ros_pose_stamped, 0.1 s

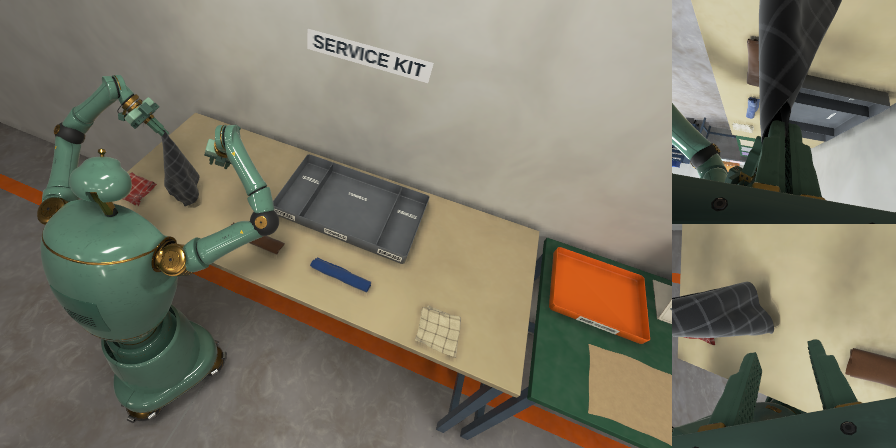R 491 -192 298, 20 45 -87, 33 -87 -37, 42. L 505 36 345, 1 -70 -71, 100 -2 4, 2. Base. Camera -357 -900 1287, 60 17 -78, 35 -93 7
right_pose: {position: {x: 0.4913, y: -0.1922, z: 0.2975}, orientation: {x: -0.957, y: -0.142, z: -0.138, w: 0.212}}
right_gripper: {position: 0.0419}
left_pose: {position: {x: 0.5047, y: 0.0362, z: 0.3452}, orientation: {x: 0.666, y: 0.642, z: -0.259, w: 0.277}}
left_gripper: {position: 0.0019}
base: {forward: 0.0000, left: 0.0000, turn_left: 0.000}

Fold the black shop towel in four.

right_pose: {position: {x: 0.4912, y: -0.1920, z: 0.2978}, orientation: {x: -0.957, y: -0.142, z: -0.138, w: 0.212}}
left_pose: {position: {x: 0.5047, y: 0.0363, z: 0.3453}, orientation: {x: 0.665, y: 0.643, z: -0.259, w: 0.278}}
left_gripper: {position: 0.0000}
base: {forward: -0.0001, left: -0.0001, turn_left: -0.001}
